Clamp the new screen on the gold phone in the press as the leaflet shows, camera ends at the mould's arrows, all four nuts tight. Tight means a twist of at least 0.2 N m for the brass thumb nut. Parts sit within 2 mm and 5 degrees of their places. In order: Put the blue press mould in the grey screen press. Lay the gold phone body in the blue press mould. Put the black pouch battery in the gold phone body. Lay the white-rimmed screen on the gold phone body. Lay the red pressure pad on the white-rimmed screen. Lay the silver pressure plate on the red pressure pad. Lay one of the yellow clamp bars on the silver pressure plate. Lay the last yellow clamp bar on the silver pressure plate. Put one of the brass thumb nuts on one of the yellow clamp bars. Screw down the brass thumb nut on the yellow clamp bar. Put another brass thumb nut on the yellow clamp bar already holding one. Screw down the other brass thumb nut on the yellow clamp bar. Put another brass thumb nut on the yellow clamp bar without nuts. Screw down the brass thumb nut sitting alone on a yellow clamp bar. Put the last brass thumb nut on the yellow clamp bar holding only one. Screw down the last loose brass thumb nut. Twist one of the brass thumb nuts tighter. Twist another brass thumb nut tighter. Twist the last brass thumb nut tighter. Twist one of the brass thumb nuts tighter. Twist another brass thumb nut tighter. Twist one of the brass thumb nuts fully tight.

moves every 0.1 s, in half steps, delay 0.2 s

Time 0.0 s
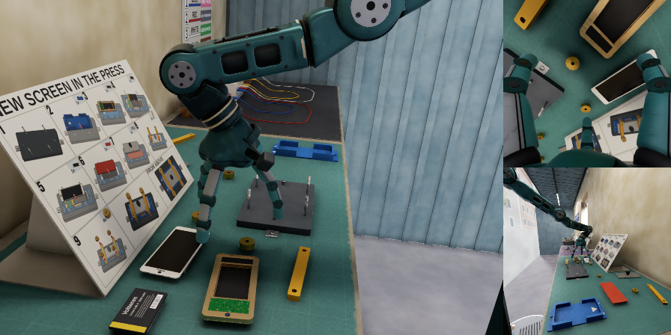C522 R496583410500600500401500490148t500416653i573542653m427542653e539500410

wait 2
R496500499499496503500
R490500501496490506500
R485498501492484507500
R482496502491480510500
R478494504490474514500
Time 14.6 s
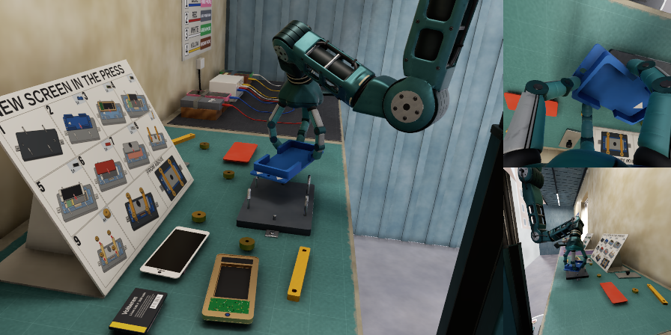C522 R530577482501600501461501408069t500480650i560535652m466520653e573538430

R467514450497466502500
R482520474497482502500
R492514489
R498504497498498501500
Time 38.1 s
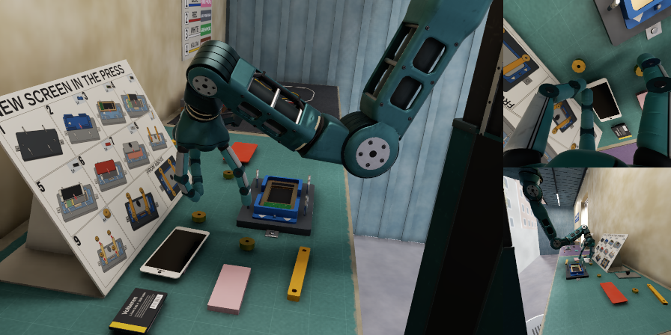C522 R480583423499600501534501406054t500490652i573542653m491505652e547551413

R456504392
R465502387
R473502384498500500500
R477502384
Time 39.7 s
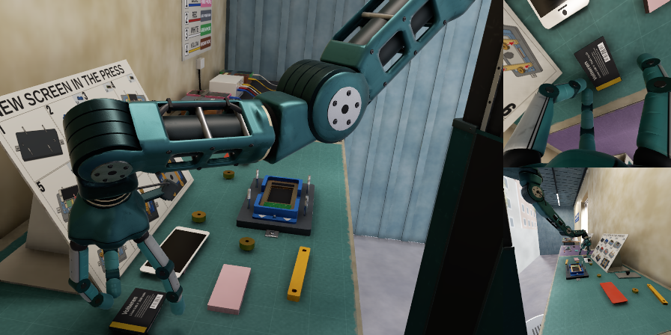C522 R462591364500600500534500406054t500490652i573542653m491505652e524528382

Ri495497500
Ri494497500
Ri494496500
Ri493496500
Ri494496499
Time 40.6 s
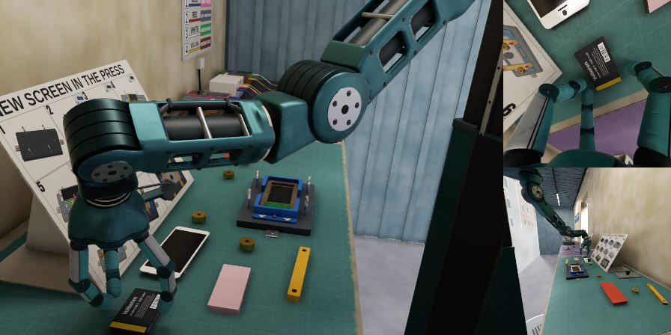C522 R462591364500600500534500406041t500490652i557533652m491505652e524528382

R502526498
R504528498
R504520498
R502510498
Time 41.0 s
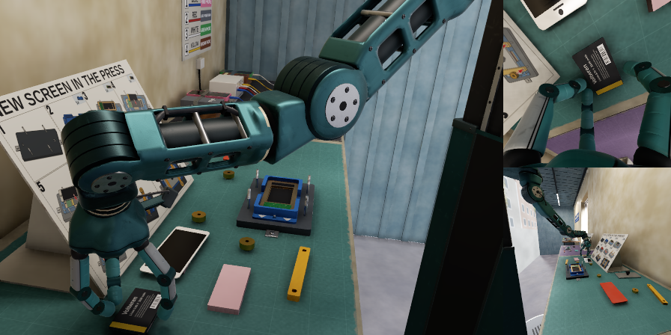C522 R462594364501600500533500406041t500490652i557533652m491505652e523527382

hold
hold
Ri492495500
Ri486492500
Ri487492500
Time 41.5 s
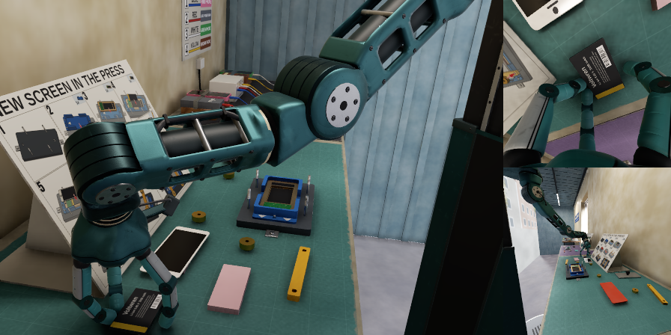C522 R462596364501600500533500406041t500490652i557533652m491505652e523527381

Ri489494500
Rt500501500i487493500m501499501
Rm502499500
Rt500503499i488493499m503498500
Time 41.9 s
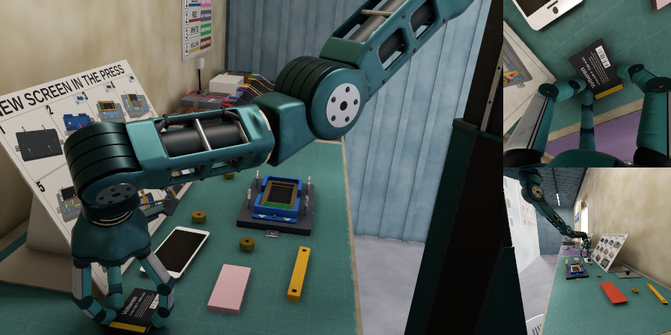C522 R462596364501600500533500406035t500489653i548528652m490506653e523527381

Rt500504499m504498499
Rt500505498m504497498
Rm505497497
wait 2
R500488500
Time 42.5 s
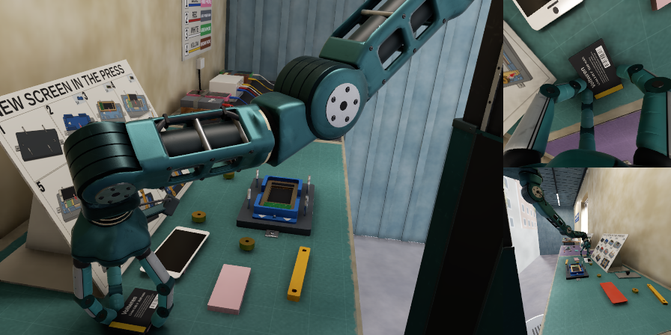C522 R462596364501600500533500406033t500490653i548528653m491505653e523527381

R502476504
R512468519
R524464540
R540468567
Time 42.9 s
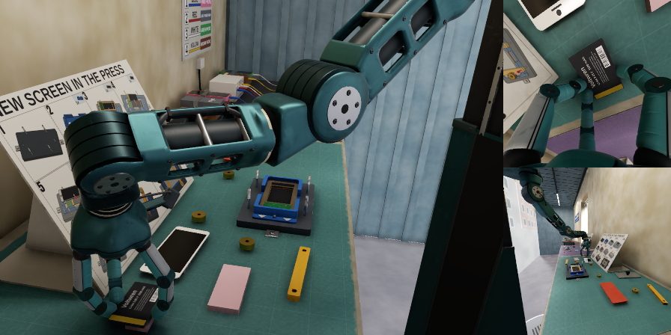C522 R463593364500600500533500406033t500490653i548528653m491505653e524528382

R552476590
R561484601
R564486605
R562486605502498500500
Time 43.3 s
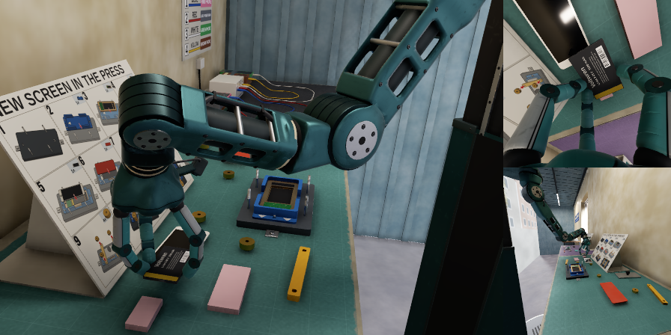C522 R470587377500600500533500406033t500490653i548528653m491505653e533540392

R562486605
R562488605
R564488605
R562486605
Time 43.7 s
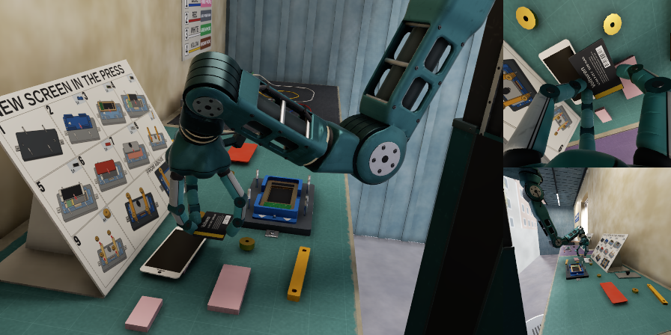C522 R486583403500600500534500406033t500490653i548528653m492505653e548551405

R562486605
R562488605
R562488605
R562494603
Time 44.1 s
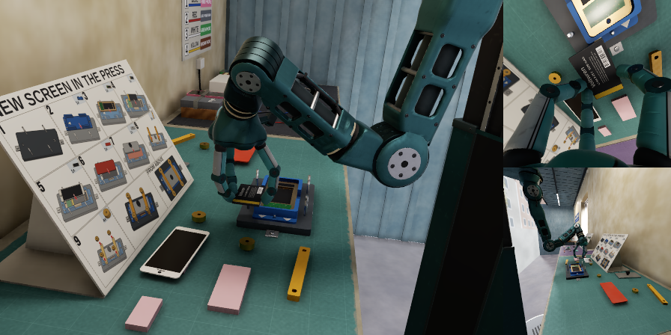C522 R500580426500600499534500406033t500490653i548528653m492505653e561556414

R557504597
R541526571
R524544540
R510546517502498500500
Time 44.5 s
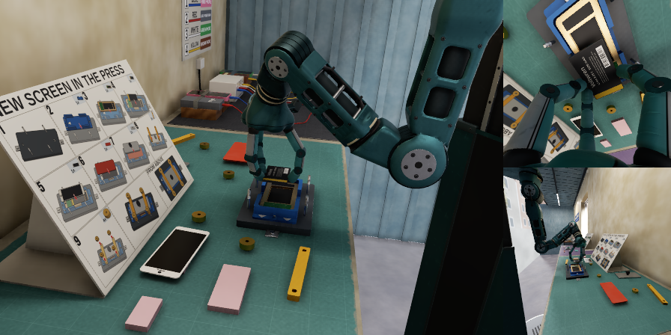C522 R513580448500600499534499406033t500490653i548528653m492505653e572557417

R503536506
R498520500
hold
hold
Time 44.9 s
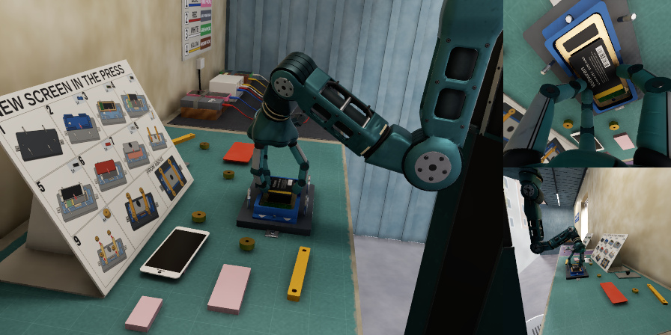C522 R515588451500600500535500406033t500490653i548528653m492505653e578557416

hold
R500498498488502505500
R498498498479502512500
R498498502477502512500
R502500504479500508500
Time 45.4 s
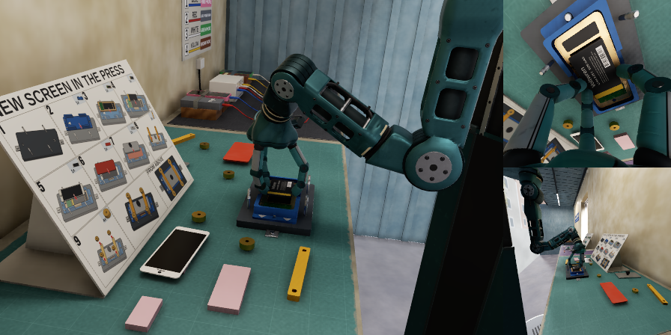C522 R514589451498600497534497406033t500490653i548528653m492505653e578557416

R502502504486500505500
R500506502
R504506500
R506502501
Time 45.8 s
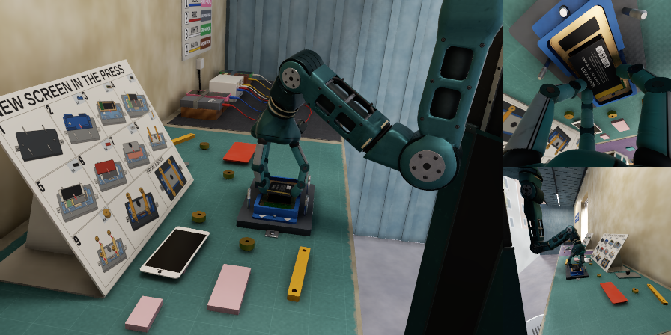C522 R514589451491598482534486407033t500490653i548528653m492505653e578557416

R504500504
R501502506500500498500
R501502506
hold
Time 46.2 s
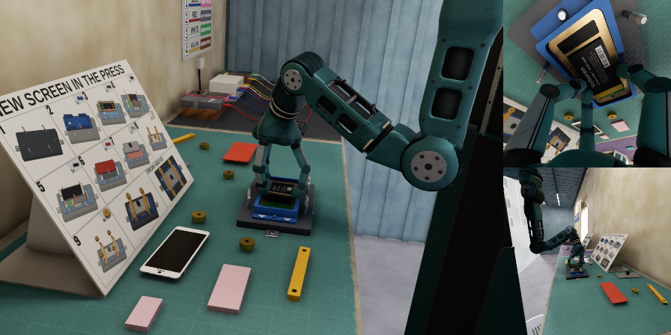C522 R515590451491598482534486407033t500490653i548528653m492505653e579557416

hold
hold
Rt500499500i509505500m499500499
Ri510506500
Rt500499499i513507498m499501498
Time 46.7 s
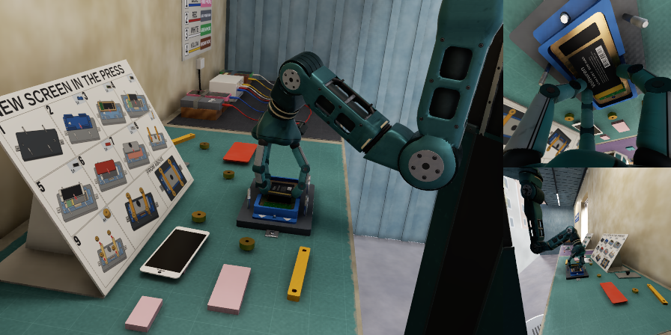C522 R515590452492598482534485407033t500490653i548528653m492505653e578557416

Ri514508498
Ri514508498
Ri514508497m501500501
Rt500501501i514508498
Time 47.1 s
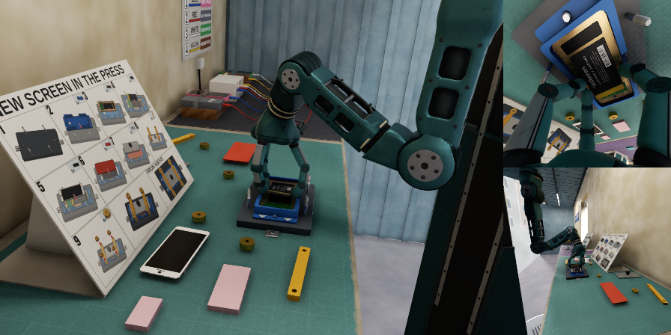C522 R514590452492598482534486407037t500489652i551529652m491505651e578557417

hold
Ri501500502
hold
hold
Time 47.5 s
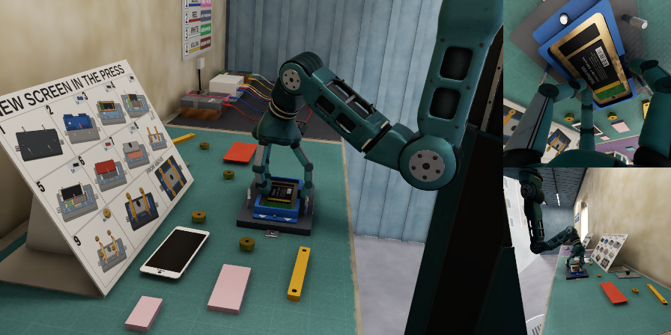C522 R515590452492598482534485407046t500490653i564537651m491505652e578557416

Ri501501502
R500498500i502501501
R500492500i503502501
R500488500i505503500
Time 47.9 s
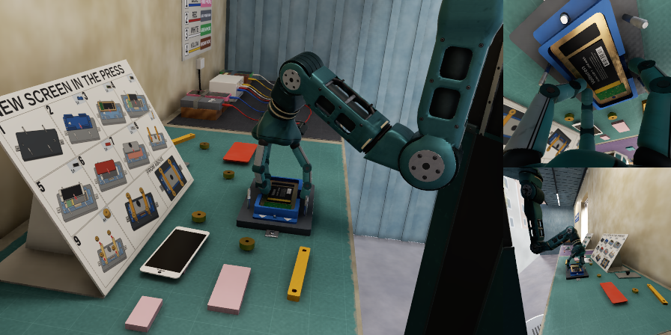C522 R515590452492598482534485407046t500490653i563537653m491505652e578557416

R510490501506500497500
R522492504514498495500i504502499
R534494503515498493500
R536496503515500493500
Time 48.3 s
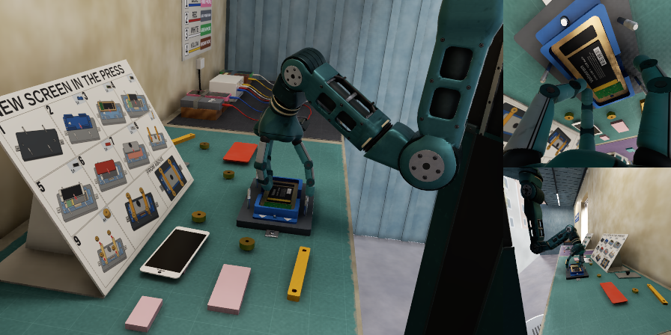C522 R517588453493599485534488407050t500490653i569540653m491505652e578557416

R526508502515500493500
R510520501516498495500
R502522500
R500514500502500498500
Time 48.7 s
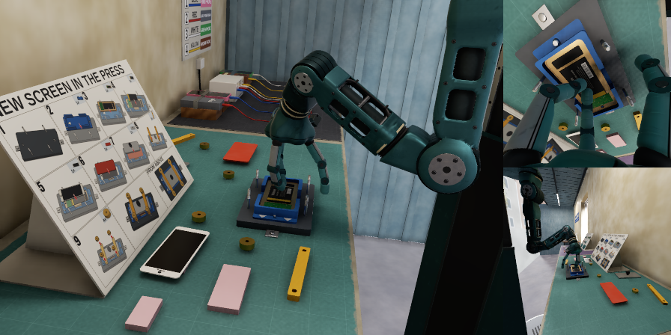C522 R523589453499600497534498406051t500490653i571541653m491505652e584557413

R500508500
Rt500499500m499501502
R498506498t500498500
R496506496t500497501
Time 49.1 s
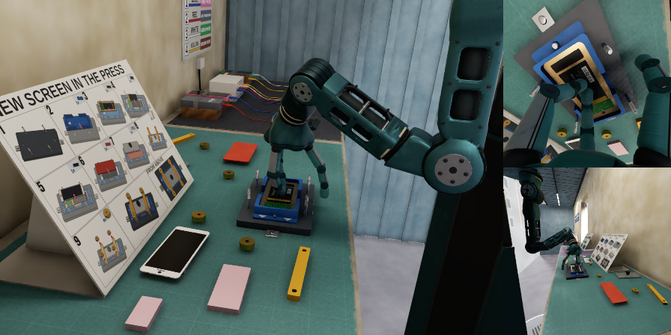C522 R523590454499600500535500406050t500491652i571541653m492505651e586557413

R495506494m497502503
R493506495500500500500m494503504
R491506495m492505504
R491506495
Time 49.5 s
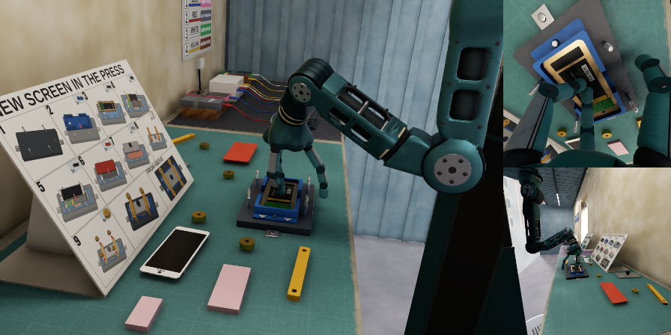C522 R523590453500600500535500406050t500489652i571541653m494504652e585557413

hold
hold
R498500496
R498492496t500501500m497502501
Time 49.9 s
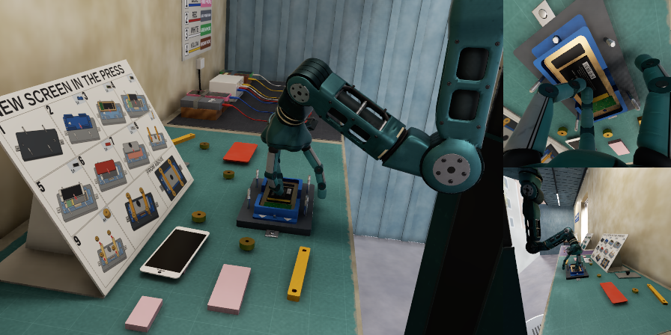C522 R521590453500600500534500406050t500489653i571541653m493504652e585557414

R498480498m497502501
R498470500m500500499
R500472500m501500500
R502478500m501499500
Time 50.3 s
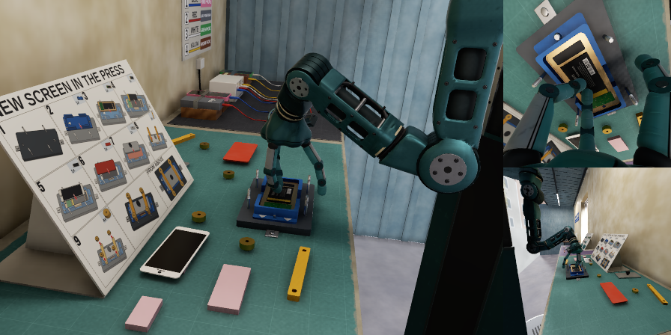C522 R521587452500600500535500406053t500490653i571541653m490506653e584557414

R500486500m501499500
hold
R500500500
hold
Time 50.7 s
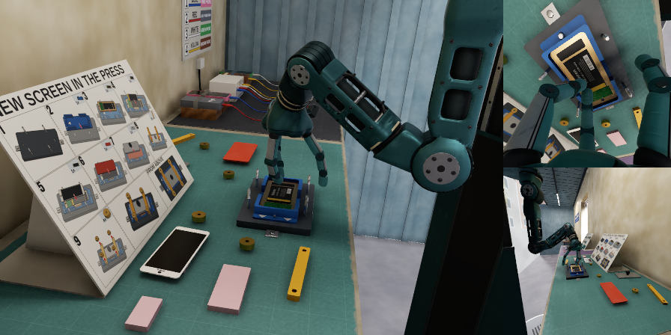C522 R521583452499600500535500406052t500490653i571541653m491505653e581557415

R504502500
R518508496
R533516493
R543522490
R545524490
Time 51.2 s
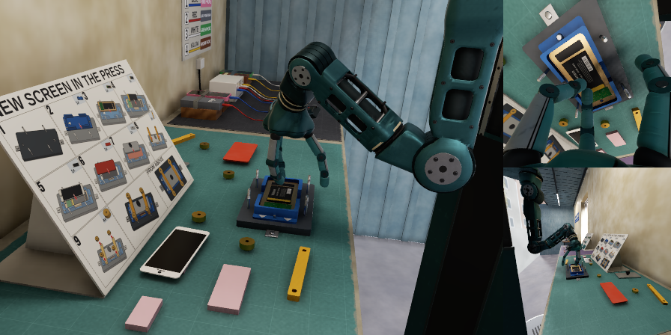C522 R523584452500600499535500406052t500490653i571541653m491505653e583557414

R530524495502500498500
R510522499
R496514500500500500500
R492506503
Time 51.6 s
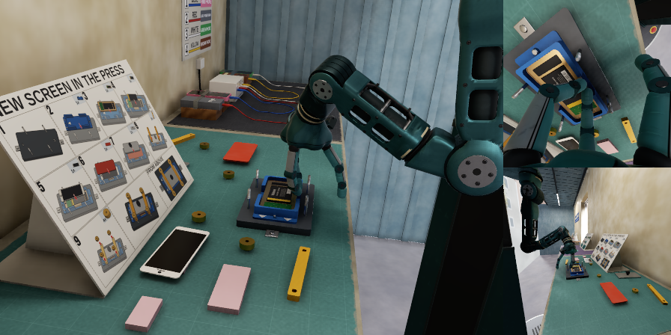C522 R531589450500600500535500406052t500490653i571541653m491505653e593556410

R492502503t500499500
R492502501t500498501m498501501
R490502501t500497501m497502501
R490502501t500496501m496502501
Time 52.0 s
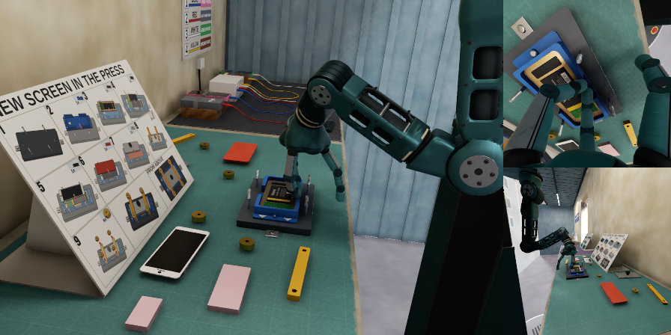C522 R530590451500600500535500406050t500491652i571541653m492505652e593556410

Rt500496502
Rt500500501m496503502
R500494500t500502500m500500501
R500486500t500503500m502499500
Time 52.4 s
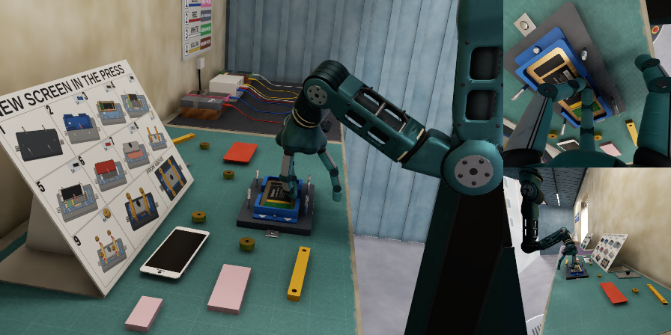C522 R529591451500600500535500406054t500488653i571541653m490506653e592556410

R498476500t500502499
R498470500m502499499
R500472500t500499500
R502478500t500499500
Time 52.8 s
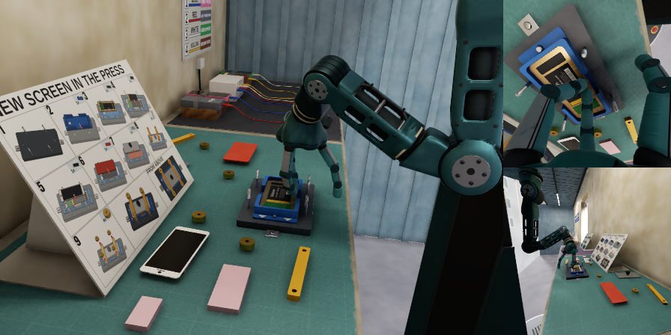C522 R529588451500600500535500406052t500490653i571541653m490506653e591556411

R500488500
hold
hold
R500500500
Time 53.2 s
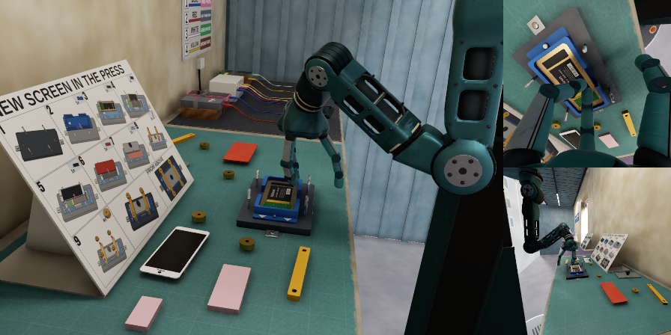C522 R529583451500600500535500406052t500490653i571541653m491505653e588557412

R500500498
R490500481500502500500
R478502462
R463502443500504500500
R444504433
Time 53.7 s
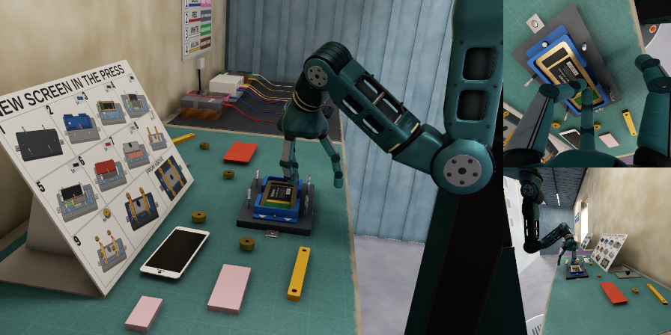C522 R528583449500600500534500406052t500490652i571541653m491505653e588557412

R421504431500504500500
R403504433498506500500
R396504437
R394502439498504500500
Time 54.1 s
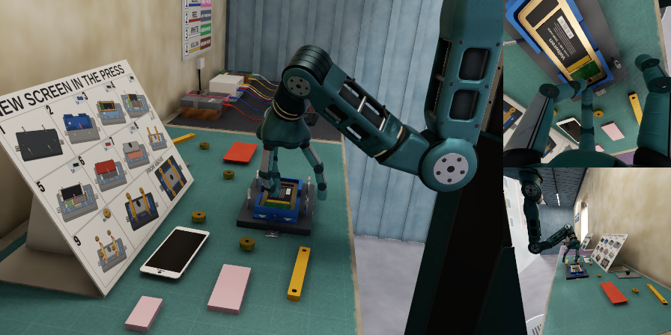C522 R519584437500600501532501405052t500490652i571541653m491505653e579557416

R396500437
R398500437500502500500
R396502439
R400504441498502502500
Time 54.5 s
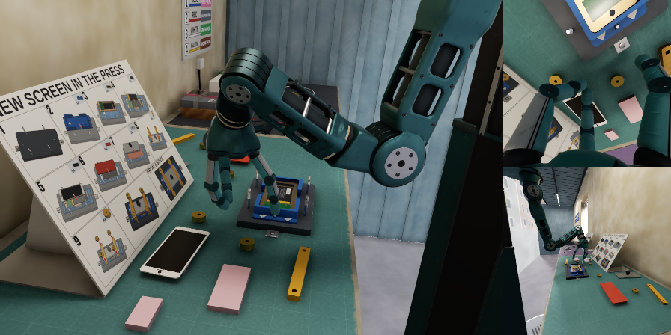C522 R493584421500600500528500404052t500490652i571541653m491505653e557555413

R415512448
R432522458498502502500
R462528477
R489528493
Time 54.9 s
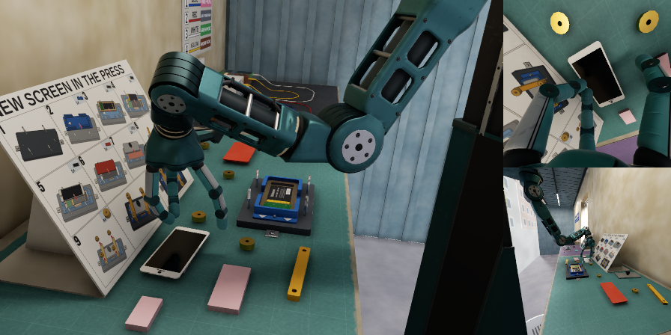C522 R472586408501600500527500404052t500490652i571541653m491505653e538546406

R500518500
hold
hold
R502510502
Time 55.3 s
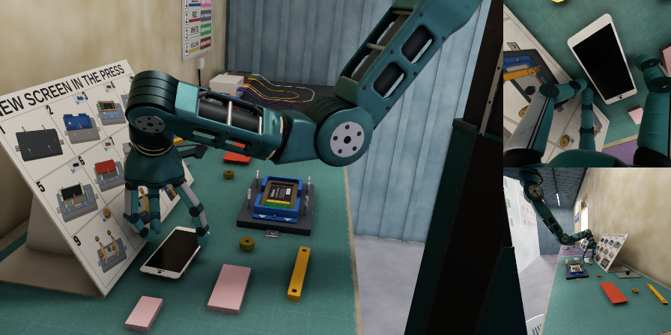C522 R467591405500600500526500404052t500490652i571541653m491505653e534544405

R502518502
R502520502
R502520502
R504518502
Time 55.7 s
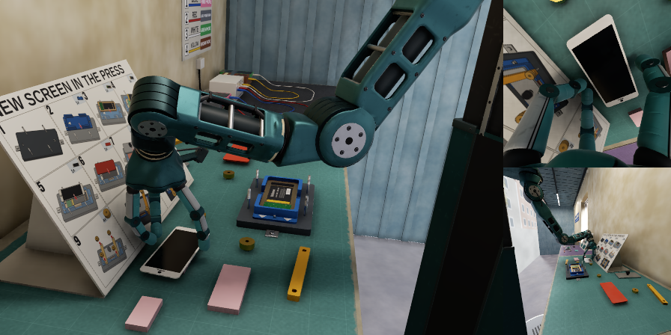C522 R467593405500600500526500404052t500490652i571541653m491505653e535545405

R506512499
R504506500
hold
hold
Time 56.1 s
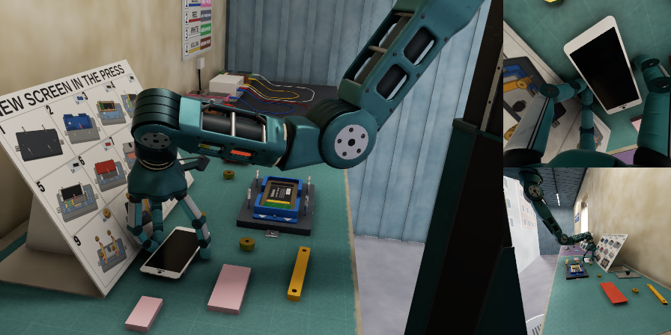C522 R468597406500600500526500404052t500490652i571541653m491505653e536545405

Ri498499500
hold
Ri497498500
Rt500499500i497498500
Ri497498500
Ri496498500
Ri496498500m501499500
Rt500501500i496498500
Ri495497500
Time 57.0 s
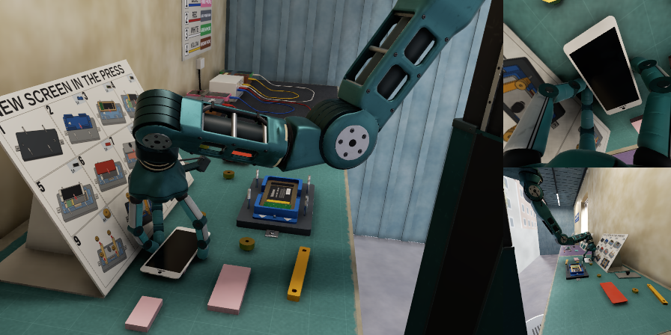C522 R468597406500600500526500404047t500489652i565537653m491505653e536545405

Ri494496501
Rt500502500m502499499
hold
R500500500
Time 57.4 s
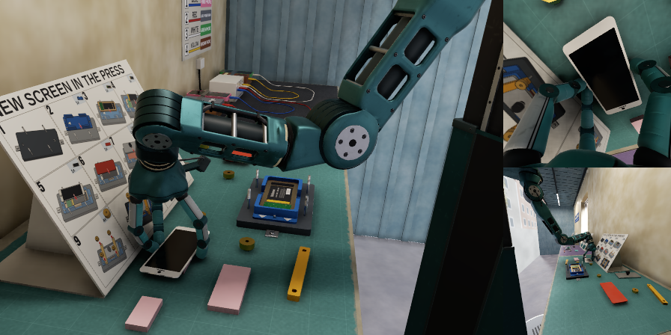C522 R468597406500600500526500404046t500490653i563537652m491505653e536545405

R500492500m502499498
R500478500
R502460502t500500499m499500500
R509450509500498500500t500499499
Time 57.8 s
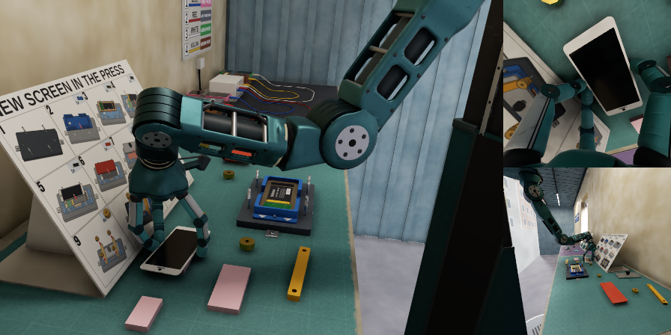C522 R468596406500600500526500404045t500490653i563537652m491505652e536545405

R531450533t500499498m500500501
R553456557500496498500
R569468574t500501499m502499500
R578480583500496500500t500502501m503498500
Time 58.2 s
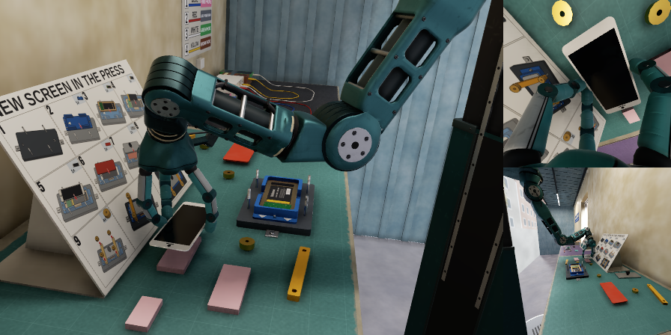C522 R473585411500600500528500404047t500489652i563536652m490506653e538547407

R580486585502496500500
R580488585502496500500
R580488583500494498500
R580488583
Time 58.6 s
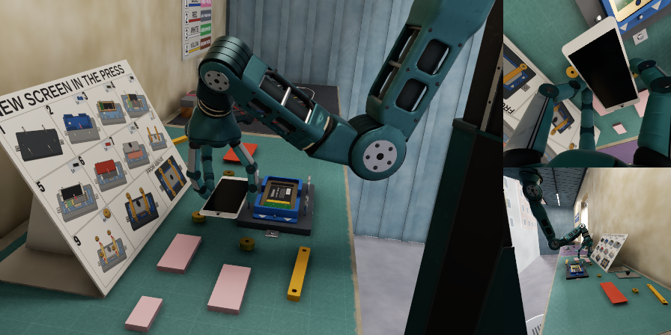C522 R489581429499600500531500405046t500490653i563536652m491505654e552553414

R578494583502496500500
R573506578502496500500
R553528555
R529544529502498498500
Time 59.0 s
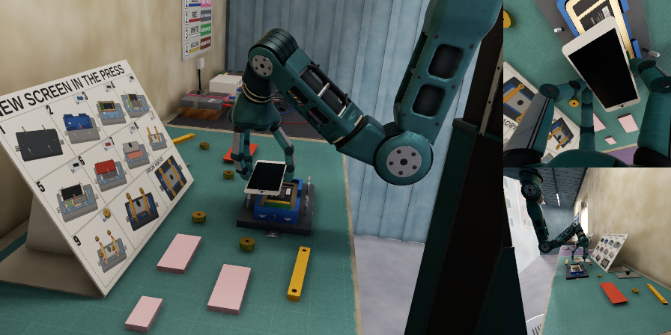C522 R507579447499600499534500406045t500490653i563536652m491505654e566556418

R509544511
R500534502
R500518500
R500506500
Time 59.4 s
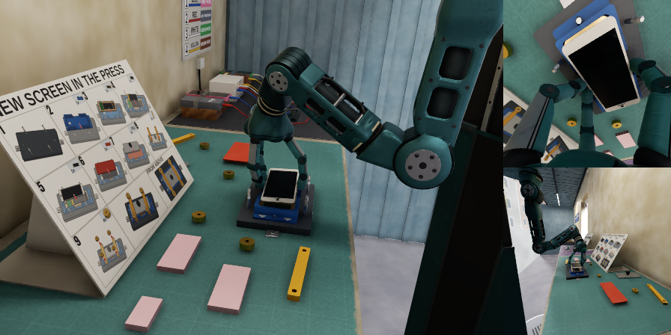C522 R513586453500600500536500407045t500490653i563536652m491505654e575557417

hold
hold
R500498502493500509500t500500499m498501500
R500498504487500515500
